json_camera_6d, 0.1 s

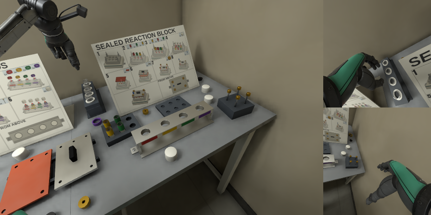R 333 -108 213, 9 76 64, 32 -63 71, 96, tips 15 -12 123, 21 106 124, 4 106 125, -13 107 122, -28 104 102. L -347 -174 561, 10 77 62, 55 48 -69, 38, tips 15 -21 124, 24 -73 125, 6 -73 125, -10 -40 66, -21 -39 60. Base. Head 24 27. Camera 391, -10 -76 -64
{"right": {"position": [0.333, -0.108, 0.213], "rotation": [-0.944, -0.138, 0.299, 0.317, -0.634, 0.706], "gripper": 0.096, "thumb": [0.015, -0.012, 0.123], "index": [0.021, 0.106, 0.124], "middle": [0.004, 0.106, 0.125], "ring": [-0.013, 0.107, 0.122], "little": [-0.028, 0.104, 0.102]}, "left": {"position": [-0.347, -0.174, 0.561], "rotation": [0.831, -0.411, 0.375, 0.547, 0.481, -0.685], "gripper": 0.038, "thumb": [0.015, -0.021, 0.124], "index": [0.024, -0.073, 0.125], "middle": [0.006, -0.073, 0.125], "ring": [-0.010, -0.040, 0.066], "little": [-0.021, -0.039, 0.060]}, "base": [0.000, 0.000, 0.000], "head": [0.420, 0.479]}

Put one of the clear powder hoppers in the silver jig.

{"right": {"position": [0.333, -0.108, 0.213], "rotation": [-0.944, -0.139, 0.299, 0.317, -0.633, 0.706], "gripper": 0.096, "thumb": [0.015, -0.012, 0.123], "index": [0.021, 0.106, 0.124], "middle": [0.004, 0.106, 0.125], "ring": [-0.013, 0.107, 0.122], "little": [-0.028, 0.104, 0.102]}, "left": {"position": [-0.370, -0.192, 0.599], "rotation": [0.752, -0.471, 0.461, 0.652, 0.432, -0.623], "gripper": 0.038, "thumb": [0.015, -0.020, 0.124], "index": [0.024, -0.072, 0.126], "middle": [0.006, -0.073, 0.125], "ring": [-0.010, -0.040, 0.065], "little": [-0.021, -0.039, 0.060]}, "base": [0.000, 0.000, 0.000], "head": [0.421, 0.479]}
